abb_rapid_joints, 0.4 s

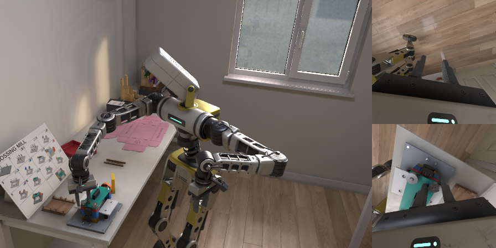R joints 84 7 -96 44 91 -81 -32, 582 -79 110, 0 0 -100, 94 -35 0, 33. L joints 74 87 -65 121 95 -98 -55, 331 370 229, 0 -2 -100, 100 0 0, 40. Torso joints 443. Base. Camera 1121 989 1072, -66 -61 -44, -70 72 6
T_ROB_R: MoveAbsJ [84.0,6.8,-95.9,44.5,90.5,-81.4,-31.7], vmax, fine, tool0;
T_ROB_R: g_MoveTo 32.6;
T_ROB_L: MoveAbsJ [74.2,86.9,-65.0,121.4,94.9,-97.8,-55.1], vmax, fine, tool0;
T_ROB_L: g_MoveTo 40.3;
Set_torso [442.6];
Set_base [0.0,0.0,0.0];

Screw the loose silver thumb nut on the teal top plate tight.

T_ROB_R: MoveAbsJ [83.3,7.2,-94.7,44.9,89.4,-81.4,-82.2], vmax, fine, tool0;
T_ROB_L: MoveAbsJ [73.9,87.0,-65.2,121.5,94.6,-97.4,-55.2], vmax, fine, tool0;
Set_torso [444.6];
